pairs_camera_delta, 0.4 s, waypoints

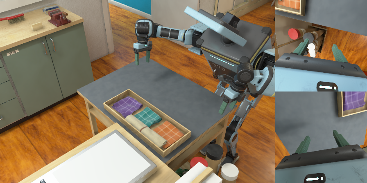R 30 -185 1667, -1 91 42, -76 27 -60, 78. L 425 82 1286, -19 79 59, 76 -26 59, 78. Base. Camera 1890, -6 -79 -62

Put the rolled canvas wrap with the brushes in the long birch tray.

R: position x=+0 y=-21 z=+23 rotation rx=+1.4 ry=+0.9 rz=-1.2 | L: position x=+26 y=-4 z=-3 rotation rx=+1.3 ry=+0.7 rz=-1.2 | base forward=+0 left=+0 turn_left=+0.0
